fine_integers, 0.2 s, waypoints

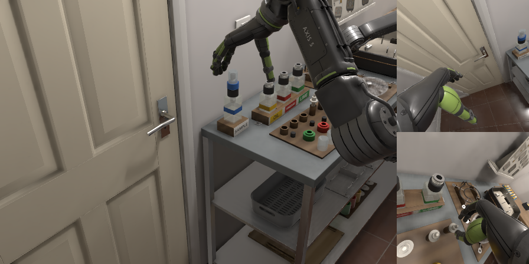R 435 -390 124, -1 0 -100, 48 -88 -1, 28, tips 15 26 125, 24 68 126, 6 69 125, -10 40 66, -21 39 60. L 463 338 442, 0 0 -100, -100 0 0, 96, tips 15 12 123, 21 -106 124, 4 -106 125, -13 -107 122, -28 -104 102. Base. Camera 104 1101 831, 45 -71 -54, -85 -52 -4
43532,-39016,12418,-30398,-7760,111,2785,1524,2551,12466,2375,6809,12581,609,6862,12533,-983,4017,6588,-2144,3899,5961,46281,33771,44218,22194,-22170,-10,9600,1503,1200,12308,2109,-10565,12424,401,-10618,12530,-1253,-10691,12154,-2813,-10436,10223,0,0,0

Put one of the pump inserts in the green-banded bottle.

43412,-39207,10974,-30393,-7762,108,2430,1524,2751,12466,2375,6609,12581,609,6662,12532,-984,4017,6591,-2120,3903,5973,46250,33764,44237,22191,-22164,6,9600,1503,1200,12308,2109,-10565,12424,401,-10618,12530,-1253,-10691,12154,-2813,-10436,10223,-25,-9,-1
